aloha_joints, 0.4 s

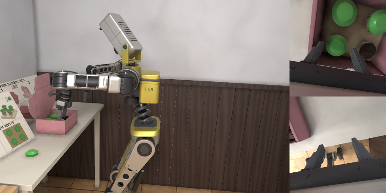R joints 84 74 -87 126 77 -82 55, 384 -290 143, 20 -1 -98, -3 -100 0, 67. L joints 92 10 -106 90 -100 71 -99, 464 -15 90, 22 -1 -98, -3 -100 0, 67. Torso joints 413. Base. Camera -85 1388 602, 3 -97 -24, -100 -4 4
[1.610, 0.173, -1.857, 1.564, -1.754, 1.248, -1.727, 0.61, 1.458, 1.295, -1.519, 2.201, 1.352, -1.426, 0.954, 0.61, 0.413, 0.000, 0.000, 0.000]

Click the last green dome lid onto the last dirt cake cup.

[1.702, 0.399, -1.819, 1.718, -1.691, 1.301, -1.786, 0.62, 1.458, 1.296, -1.519, 2.202, 1.352, -1.425, 0.953, 0.61, 0.413, 0.000, 0.000, 0.000]
